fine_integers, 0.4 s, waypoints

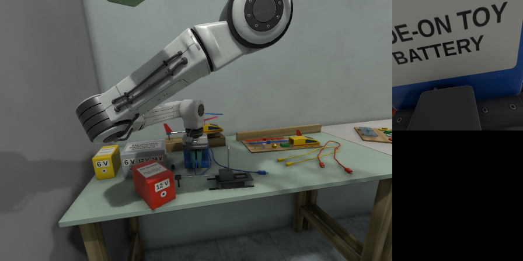R 628 -102 31, 2 -2 -100, -70 -71 0, 12. Base. Camera 117 359 369, 71 -65 -28, -69 -72 -6
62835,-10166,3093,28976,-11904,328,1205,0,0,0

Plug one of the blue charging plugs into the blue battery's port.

62815,-10209,3174,29023,-11928,218,2505,1,0,1
